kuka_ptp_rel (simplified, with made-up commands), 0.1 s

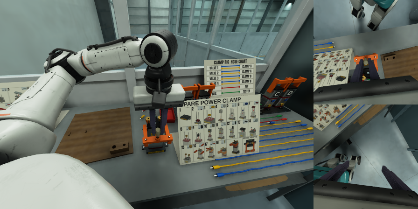R joints 144 76 -100 128 -52 113 -120, 260 -310 327, 0 0 -100, 0 -100 0, 128. L joints 103 51 -79 125 105 -104 -60, 354 202 242, 5 5 -100, -69 72 0, 19. Torso joints 376. Base. Head 36 36. Camera 141 52 541, 65 48 -59, 59 -81 0

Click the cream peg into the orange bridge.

L: PTP_REL {A1 -0.33, A2 0.19, A3 -0.15, A4 0.08, A5 -0.42, A6 0.20, A7 -0.20}
L: GRIP(0.0)
